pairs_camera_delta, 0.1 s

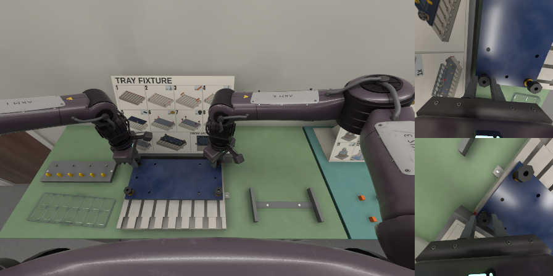R 41 90 662, -1 58 81, -75 54 -39, 35. L -278 89 662, 0 59 80, 4 80 -59, 28. Base. Head 0 54. Camera 670, 0 -58 -81

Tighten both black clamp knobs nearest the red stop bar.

R: position x=+0 y=+0 z=-1 rotation rx=-0.6 ry=+3.5 rz=+4.2 grip=+7 | L: position x=+2 y=-1 z=+1 rotation rx=+0.4 ry=+3.3 rz=+4.6 grip=+14 | base forward=+0 left=+0 turn_left=+0.0
